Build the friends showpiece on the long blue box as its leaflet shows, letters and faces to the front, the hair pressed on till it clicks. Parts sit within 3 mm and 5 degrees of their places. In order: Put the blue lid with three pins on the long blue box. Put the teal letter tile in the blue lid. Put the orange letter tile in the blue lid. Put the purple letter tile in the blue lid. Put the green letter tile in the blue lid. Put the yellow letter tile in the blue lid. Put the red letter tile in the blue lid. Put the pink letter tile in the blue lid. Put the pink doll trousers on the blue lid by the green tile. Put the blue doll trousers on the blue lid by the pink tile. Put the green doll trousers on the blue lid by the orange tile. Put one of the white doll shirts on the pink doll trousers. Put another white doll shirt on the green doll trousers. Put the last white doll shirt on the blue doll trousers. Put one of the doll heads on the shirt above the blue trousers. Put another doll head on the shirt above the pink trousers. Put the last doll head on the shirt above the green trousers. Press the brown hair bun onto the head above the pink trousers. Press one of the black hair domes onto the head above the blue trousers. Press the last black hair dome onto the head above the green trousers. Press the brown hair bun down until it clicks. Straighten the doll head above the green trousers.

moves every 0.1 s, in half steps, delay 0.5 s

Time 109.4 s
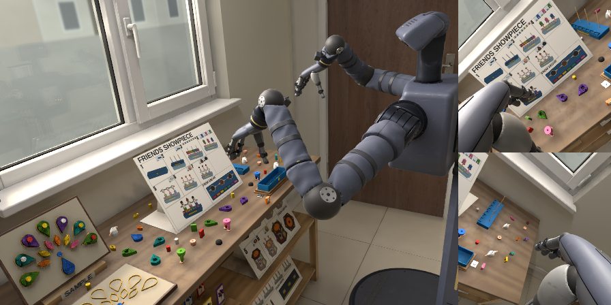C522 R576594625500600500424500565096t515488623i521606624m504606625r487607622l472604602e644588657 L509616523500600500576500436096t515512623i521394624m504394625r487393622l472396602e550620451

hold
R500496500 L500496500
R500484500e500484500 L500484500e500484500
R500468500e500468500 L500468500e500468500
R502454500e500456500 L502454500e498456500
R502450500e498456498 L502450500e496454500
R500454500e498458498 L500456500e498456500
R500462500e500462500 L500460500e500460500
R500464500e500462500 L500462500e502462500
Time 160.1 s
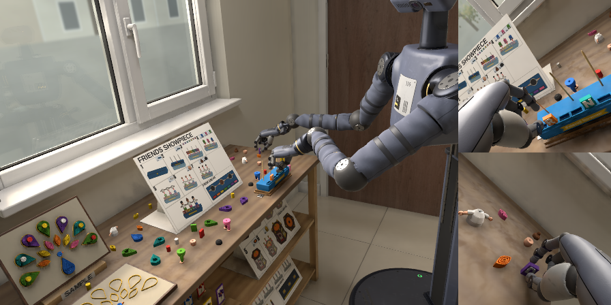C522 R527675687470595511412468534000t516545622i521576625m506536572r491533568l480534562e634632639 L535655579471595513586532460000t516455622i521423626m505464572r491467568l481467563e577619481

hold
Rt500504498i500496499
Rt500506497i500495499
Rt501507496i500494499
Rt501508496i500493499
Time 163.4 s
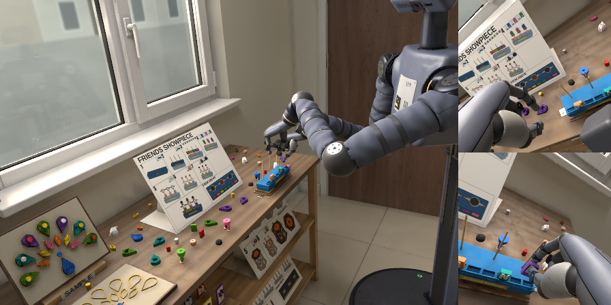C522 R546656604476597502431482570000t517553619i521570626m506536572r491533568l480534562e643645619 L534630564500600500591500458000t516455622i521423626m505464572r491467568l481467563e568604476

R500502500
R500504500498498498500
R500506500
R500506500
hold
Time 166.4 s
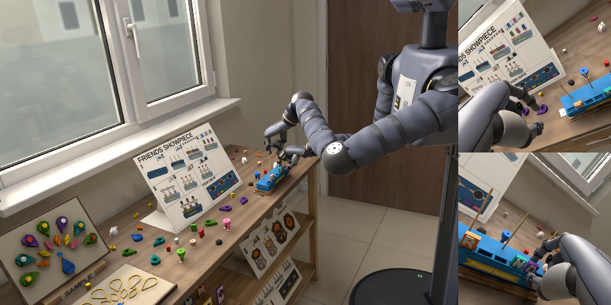C522 R546665603468591525434460564000t516545622i521576625m506536572r491533568l480534562e648646615 L534630564499600500591500458000t516455622i521423626m505464572r491467568l481467563e568604476

R499470454498454496500e495480548
R477476439498446496500e473480547
R462480430498444494500e454482534
R461486438498454494500e453486521
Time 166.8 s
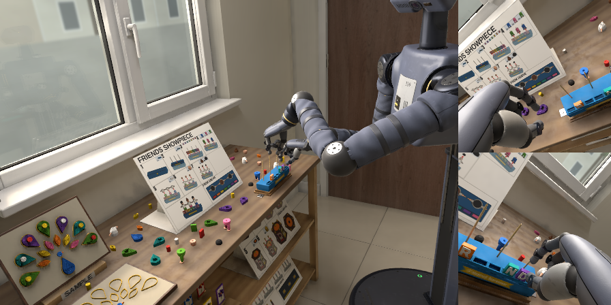C522 R548657601467591523432460561000t516545622i521576625m506536572r491533568l480534562e648646616 L534630564500600500591500458000t516455622i521423626m505464572r491467568l481467563e568604476

R470492456498468496500e463488516
R485496477498482500500
hold
R500500502500500500500
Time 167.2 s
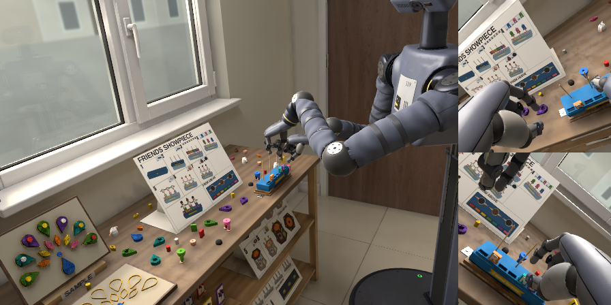C522 R546650589463592511414462535000t516545622i521576625m506536572r491533568l480534562e646643624 L534630564499600500591500458000t516455622i521423626m505464572r491467568l481467563e568604476

hold
hold
L500498500
R500490500e500490500 L500490500e500488500
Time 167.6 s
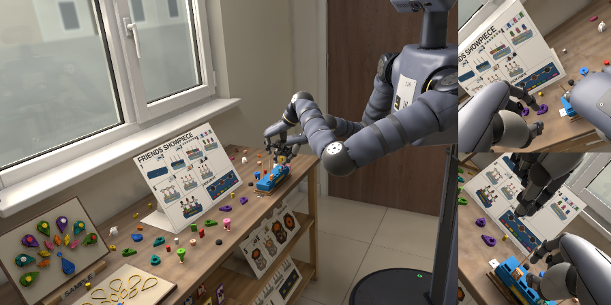C522 R541649581464593503408464517000t516545622i521576625m506536572r491533568l480534562e638640627 L534630564499600500591500458000t516455622i521423626m505464572r491467568l481467563e568604476

R500472500e500474500 L500472500e500472500
R500458500e498460500 L500458500e500458500
R502452498e498456500 L502452500e500454502
R502456500e500456500 L502456500e500456500
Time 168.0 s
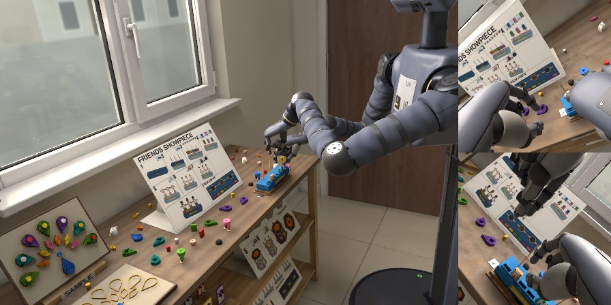C522 R541649581464593503408464517000t516545622i521576625m506536572r491533568l480534562e638640627 L534630564500600500591500458000t516455622i521423626m505464572r491467568l481467563e568604476

R500466500e502460500 L500466500e500464500
R500482500e502478500 L500482500e502480500
R500496500
hold
